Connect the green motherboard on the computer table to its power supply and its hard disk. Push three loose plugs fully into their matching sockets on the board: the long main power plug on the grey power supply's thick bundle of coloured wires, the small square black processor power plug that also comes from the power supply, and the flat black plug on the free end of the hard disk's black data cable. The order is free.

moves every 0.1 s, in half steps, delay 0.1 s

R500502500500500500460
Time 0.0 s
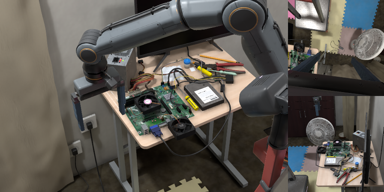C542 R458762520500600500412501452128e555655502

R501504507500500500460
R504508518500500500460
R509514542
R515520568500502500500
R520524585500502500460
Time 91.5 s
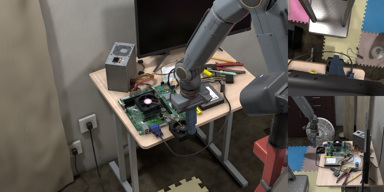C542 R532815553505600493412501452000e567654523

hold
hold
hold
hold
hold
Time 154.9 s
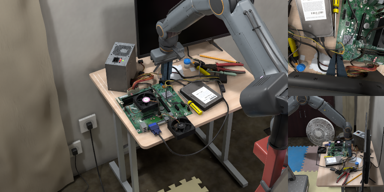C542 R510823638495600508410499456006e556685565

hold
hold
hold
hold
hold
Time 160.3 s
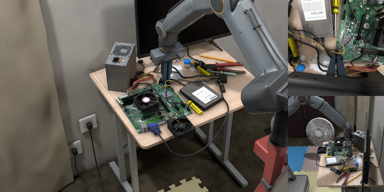C542 R510823638496600507410500457006e556685564

R499506496
hold
hold
hold
R499500496
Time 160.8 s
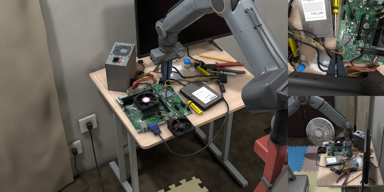C542 R510823638496600508410500457006e556684563

hold
R500502497500500500500
hold
hold
R500500497
hold
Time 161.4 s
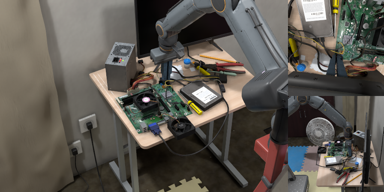C542 R510823637496600508410500457006e556683563

hold
hold
R500502497500500500510
R500506497500500500505
R500510497499498499500
R500510497
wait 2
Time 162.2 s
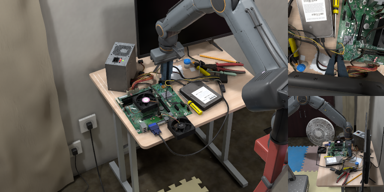C542 R510823637496600507410500457011e556684563

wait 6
R500506497
R501506496
R503504494
hold
R503502491
hold
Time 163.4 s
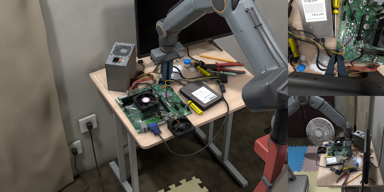C542 R511823637496600507410499457011e556684563

hold
hold
hold
R497500494
R497498494
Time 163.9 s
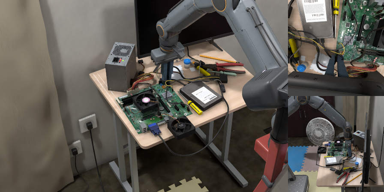C542 R511823637496600507410500457011e556683562

R499494493
R499490493
R497486494
R499486496
R499490496
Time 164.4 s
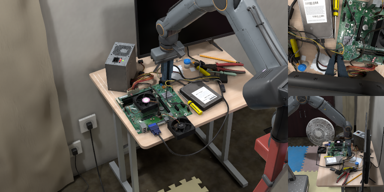C542 R511821636496600507410500456011e556681561

hold
hold
hold
R500500500
R500498500
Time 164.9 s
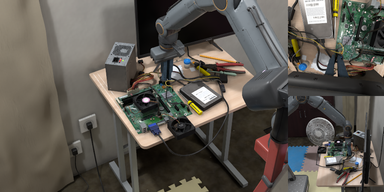C542 R511820636497600507410500456011e557681561

R501496499
R501492499
R503488500
R503486500
R503486500
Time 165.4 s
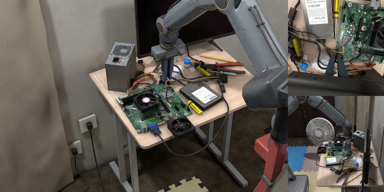C542 R512818637496600507410500456011e557680560

R501488499
R503490497
R503492497
R501492499
R501492499
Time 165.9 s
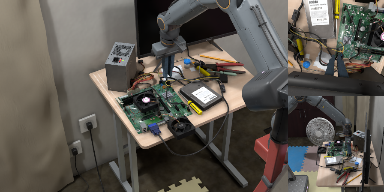C542 R512815636496600507410500456011e558679559

R501490499
R501490499
R501490499
R500492497
R500492497
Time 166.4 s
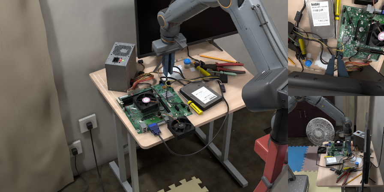C542 R512812637496600507410500456011e559677558

hold
hold
hold
R499490496
R500478494
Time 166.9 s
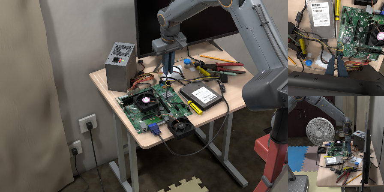C542 R512810636496600507410500456011e560676558

R503462489503504500500
R503452480503508500540
R501442465501516501540
R502444452500524500540
R504444448503526500540
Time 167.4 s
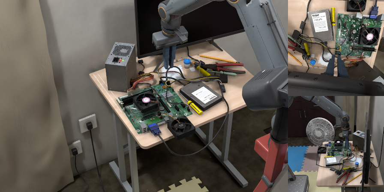C542 R513797630496600509405500467011e564667548

R502452452503524500540
R501466465500518500540
R503482480499512499525
R504496493
hold
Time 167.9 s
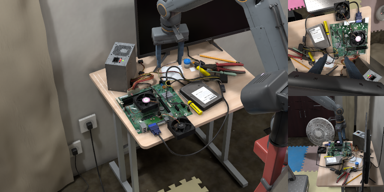C542 R513788621498599511402500482070e567661541

hold
hold
hold
hold
hold
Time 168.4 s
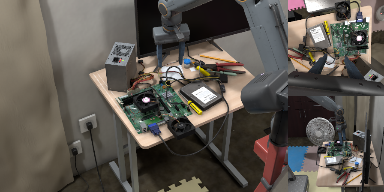C542 R515789622498599510402500482070e567662541

hold
R496496490
hold
hold
hold
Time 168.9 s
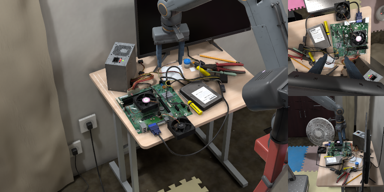C542 R514788621498599511402500481070e567661540

hold
hold
hold
hold
hold
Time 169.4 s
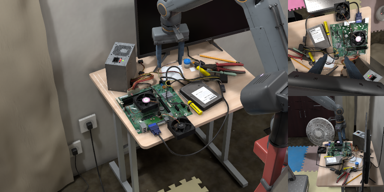C542 R514788621498599510402500481070e567661541

hold
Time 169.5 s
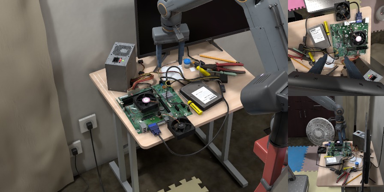C542 R514788622498599510402500481070e567662541

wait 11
R500502500
done
